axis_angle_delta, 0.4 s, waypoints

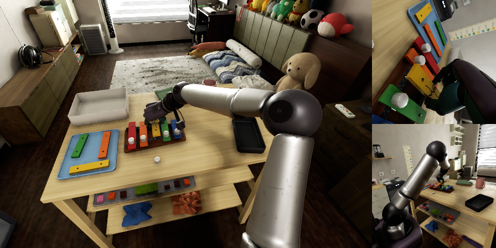R 621 256 90, 46 7 -89, -16 99 0, 15, tips 15 27 125, 15 68 125, 7 45 62, -10 43 56, -22 42 51. Camera 27 151 612, 75 -4 -67, -5 -100 0

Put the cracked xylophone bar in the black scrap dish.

position: -0.5 -17.2 1.2; rotation: 0.01 -0.01 -1.00 6.2; gripper: 0.0; thumb: 0.1 1.2 -0.3; index: 0.1 -1.2 -0.3; middle: 0.0 0.0 0.0; ring: 0.0 0.0 0.0; little: 0.0 0.0 0.0
